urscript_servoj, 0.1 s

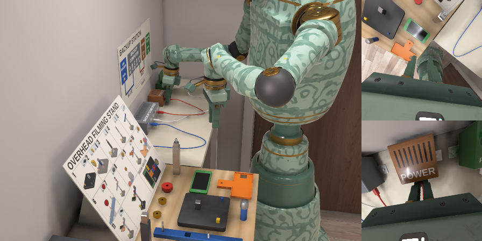R joints 5 29 1 97 61 -109 60, 394 -404 28, 12 -5 -99, -39 -92 0, 9. L joints 78 49 -90 130 106 -105 115, 338 177 207, 0 0 -100, 0 -100 0, 28. Torso joints 383. Base. Camera 656 1329 846, -16 -87 -47, -98 19 -1
servoj([0.0826, 0.5035, 0.0150, 1.6878, 1.0619, -1.8940, 1.0449]) # right
rq_move(235) # right
servoj([1.3606, 0.8546, -1.5725, 2.2735, 1.8562, -1.8409, 2.0092]) # left
rq_move(189) # left
set_torso([0.383])
set_base([0.000, 0.000, 0.0000])

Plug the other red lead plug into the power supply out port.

servoj([0.0809, 0.5040, 0.0161, 1.6909, 1.0639, -1.8967, 1.0468]) # right
rq_move(191) # right
servoj([1.3605, 0.8551, -1.5726, 2.2745, 1.8557, -1.8408, 2.0096]) # left
set_base([0.000, 0.000, 0.0003])
